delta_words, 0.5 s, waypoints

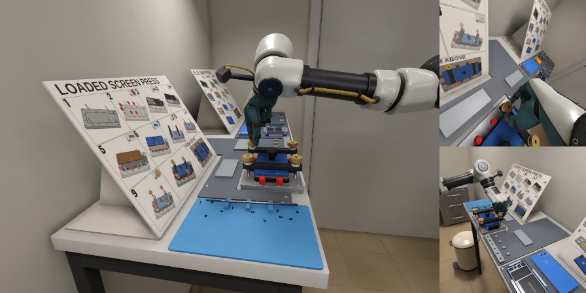R 82 172 589, 0 100 0, -13 0 99, 15, tips 16 26 124, 15 68 125, 7 44 63, -10 43 56, -22 42 51. Base. Camera 240, -2 31 95, 100 6 0

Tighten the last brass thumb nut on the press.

R right 29 up 12 near 6 ccw 42 open 3t500498500i500501500m500499509r500497508l501498504 B500500500
